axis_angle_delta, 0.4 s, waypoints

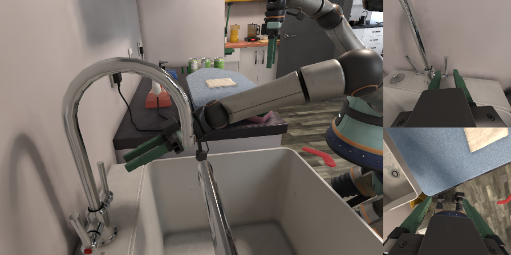R 405 66 1104, 0 0 -100, 0 -100 0, 80. L 629 640 982, 68 66 -33, 70 -72 0, 31. Camera 310 971 1262, 39 -81 -43, -91 -41 -6

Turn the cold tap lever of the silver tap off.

right position: 0.0 0.0 0.0
left position: -4.2 -4.6 1.0; rotation: -0.49 0.42 0.76 1.1; gripper: 8.0
